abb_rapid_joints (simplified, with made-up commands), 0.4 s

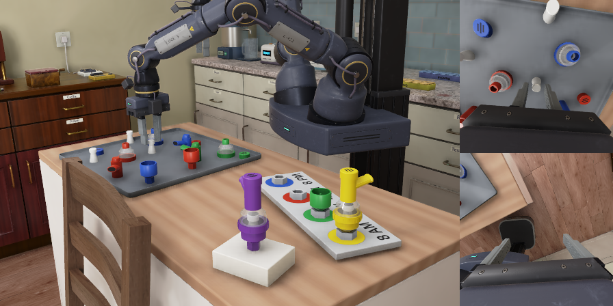R joints 11 -1 9 109 -21 72 4, 351 -295 236, 0 0 -100, 0 -100 0, 110. L joints -5 60 17 68 -38 65 -28, 585 74 46, 0 0 -100, -89 -45 0, 33. Torso joints 535. Base. Camera 707 1430 421, -24 -92 -30, -97 26 -3
T_ROB_R: MoveAbsJ [11.3,-1.4,9.1,109.1,-20.8,72.5,4.2], v10, fine, tool0;
T_ROB_R: g_MoveTo 110.0;
T_ROB_L: MoveAbsJ [-4.9,59.9,17.2,68.0,-38.5,64.7,-28.2], v10, fine, tool0;
T_ROB_L: g_MoveTo 32.7;
Set_torso [534.8];
Set_base [0.0,0.0,0.0];

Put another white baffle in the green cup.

T_ROB_L: MoveAbsJ [-4.7,60.1,17.1,68.1,-38.6,64.3,-28.3], v10, fine, tool0;
Set_base [-0.2,0.1,0.0];
